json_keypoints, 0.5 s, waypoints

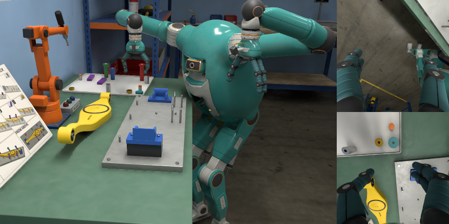R 342 -213 942, -1 0 -100, -76 65 1, 84, tips 0 -51 145, 12 50 147, -12 50 146. L 300 466 1035, -1 -1 -100, 0 -100 1, 126, tips 0 75 145, 12 -74 147, -12 -74 147. Base. Camera 1147 1238 1330, -54 -77 -34, -83 56 3
{"right": {"points": [343.8, -213.1, 1062.3, 381.7, -246.2, 941.7, 302.9, -179.0, 943.0], "thumb": [0.0, -50.8, 145.3], "index": [11.5, 49.9, 146.6], "middle": [-11.5, 49.7, 146.5]}, "left": {"points": [300.5, 466.8, 1154.7, 299.8, 392.9, 1035.2, 299.9, 539.0, 1034.1], "thumb": [0.0, 75.1, 145.4], "index": [11.5, -74.1, 146.5], "middle": [-11.5, -74.1, 146.5]}, "base": [0.0, 0.0, 0.000]}

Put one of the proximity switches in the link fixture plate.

{"right": {"points": [392.1, -387.4, 1048.6, 428.6, -422.8, 928.1, 352.8, -351.2, 929.2], "thumb": [0.0, -50.7, 145.3], "index": [11.5, 50.7, 146.5], "middle": [-11.5, 50.0, 146.5]}, "left": {"points": [300.9, 466.6, 1154.6, 300.1, 392.8, 1035.0, 300.1, 538.9, 1034.2]}, "base": [0.1, 0.1, 0.000]}
